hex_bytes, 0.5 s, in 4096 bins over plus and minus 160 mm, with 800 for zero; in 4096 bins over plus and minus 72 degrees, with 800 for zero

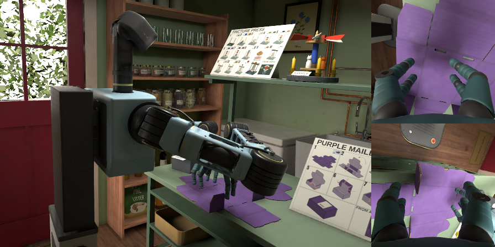R 134 419 1055, -21 94 27, -68 -34 65, 112, tips 19 -68 130, 19 66 131, -19 66 131, -19 -67 131. L 102 468 1203, -1 100 -7, 69 5 72, 64, tips 18 37 131, 19 -43 131, -19 -42 131, -19 43 131. Base. Camera 518, 1 18 98, 100 -4 0

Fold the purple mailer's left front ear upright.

73E7E978D9478AE4C200080080080080080080080080080080080080092B80878C8B374E4E19AA8007C97F98008887FA8008767F98007757F9800800800
